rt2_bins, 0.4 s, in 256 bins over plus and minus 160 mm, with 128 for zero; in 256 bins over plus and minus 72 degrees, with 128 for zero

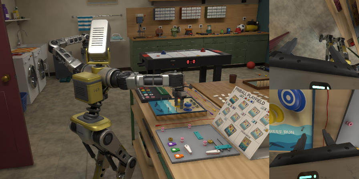R 424 -375 108, 0 0 -100, -42 -91 0, 55. L 294 448 359, 0 0 -100, 0 -100 0, 110. Base. Camera -912 -1145 748, 71 63 -32, 65 -75 -3

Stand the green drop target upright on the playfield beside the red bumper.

0 62 93 123 131 135 122 127 128 128 128 128 128 128 0 128 128 128
